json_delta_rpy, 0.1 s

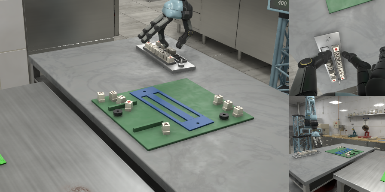R 473 -353 107, 10 -5 -99, 80 -58 11, 30, tips 0 -27 176, 30 124 157, 0 25 178, -30 124 157. Camera 1883 733 702, -68 -60 -42, -66 75 2

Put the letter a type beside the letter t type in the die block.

{"arm": {"position": {"x": 18.9, "y": 15.0, "z": -0.2}, "rotation": {"roll": -0.1, "pitch": -0.2, "yaw": -3.9}}}
